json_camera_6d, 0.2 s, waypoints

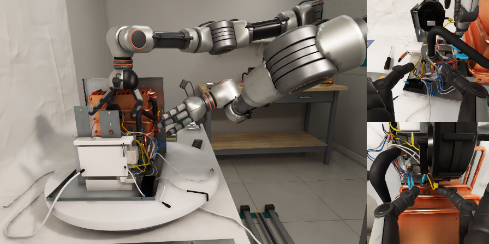R -191 -27 800, -3 95 30, -100 -1 -6, 26, tips 0 -23 145, 23 101 130, 0 21 147, -23 103 129. L -70 6 753, -90 42 -10, -14 -8 99, 46, tips 0 33 145, 23 -103 129, 0 -31 147, -23 -102 130. Base. Camera 475, -3 -97 -26
{"right": {"position": [-0.191, -0.027, 0.800], "rotation": [0.059, 0.297, -0.953, -0.998, -0.008, -0.065], "gripper": 0.026, "thumb": [0.000, -0.023, 0.145], "index": [0.023, 0.101, 0.130], "middle": [0.000, 0.021, 0.147], "ring": [-0.023, 0.103, 0.129]}, "left": {"position": [-0.070, 0.006, 0.753], "rotation": [-0.410, -0.902, -0.137, -0.145, -0.084, 0.986], "gripper": 0.046, "thumb": [0.000, 0.033, 0.145], "index": [0.023, -0.103, 0.129], "middle": [0.000, -0.031, 0.147], "ring": [-0.023, -0.102, 0.130]}, "base": [0.000, 0.000, 0.000]}

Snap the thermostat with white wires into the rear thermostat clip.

{"right": {"position": [-0.191, -0.026, 0.800], "rotation": [0.060, 0.297, -0.953, -0.998, -0.007, -0.065], "gripper": 0.026, "thumb": [0.000, -0.023, 0.145], "index": [0.023, 0.104, 0.128], "middle": [0.000, 0.021, 0.147], "ring": [-0.023, 0.103, 0.129]}, "left": {"position": [-0.072, 0.003, 0.750], "rotation": [-0.424, -0.902, -0.080, -0.131, -0.027, 0.991], "gripper": 0.055, "thumb": [0.000, 0.037, 0.145], "index": [0.023, -0.103, 0.129], "middle": [0.000, -0.036, 0.147], "ring": [-0.023, -0.103, 0.129]}, "base": [0.000, 0.000, 0.000]}
